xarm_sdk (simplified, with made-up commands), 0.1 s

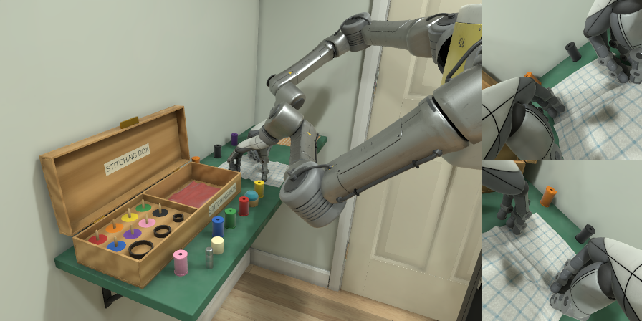R 593 -315 20, -11 1 -99, 99 10 -10, 7, tips 17 42 134, 25 59 136, 6 72 135, -11 61 131. L 590 -179 20, 1 -4 -100, -99 16 -1, 83, tips 10 0 134, 25 -99 136, 7 -100 136, -12 -95 131. Base. Camera 296 808 498, 29 -87 -39, -95 -32 3
right.set_servo_cartesian([592.6, -315.1, 19.7, -174.1, -1.4, 95.8])
right.set_gripper_position(60)
right.move_thumb(17.1, 41.8, 133.8)
right.move_index(24.7, 58.6, 135.7)
right.move_middle(6.4, 72.1, 134.9)
right.move_ring(-11.1, 60.6, 131.4)
left.set_servo_cartesian([589.9, -178.8, 19.8, -179.2, -2.3, -99.2])
left.set_gripper_position(682)
left.move_thumb(10.3, -0.3, 134.1)
left.move_index(24.9, -99.1, 135.8)
left.move_middle(6.7, -100.2, 135.6)
left.move_ring(-11.5, -94.9, 131.3)
base.move(0.0, 0.0, 0.0)

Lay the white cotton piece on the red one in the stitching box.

right.set_servo_cartesian([592.9, -315.5, 27.5, -174.1, -1.4, 95.8])
right.set_gripper_position(81)
right.move_thumb(16.1, 36.8, 134.8)
right.move_index(24.7, 63.6, 135.7)
right.move_middle(6.3, 64.1, 135.9)
right.move_ring(-11.0, 64.6, 131.4)
left.set_servo_cartesian([589.3, -178.6, 26.7, -179.2, -2.3, -99.2])
left.set_gripper_position(703)
left.move_thumb(10.3, 0.8, 134.1)
left.move_index(24.9, -100.1, 135.8)
left.move_middle(6.7, -100.2, 134.6)
left.move_ring(-11.5, -100.9, 131.3)
base.move(0.0, 0.1, 0.0)
